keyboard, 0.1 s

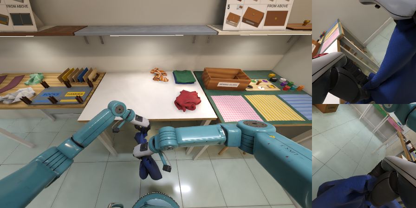R -62 553 165, 0 100 0, -100 0 7, 0, tips -5 47 118, 19 35 119, 8 49 126. L -73 549 308, 0 100 1, -100 0 -5, 0, tips 5 -35 124, 21 -48 125, 7 -53 126. Base. Head -1 46. Camera 1339, 0 72 69, 100 0 0

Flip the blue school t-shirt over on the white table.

R> d1 f1 L> f2 s1 x1
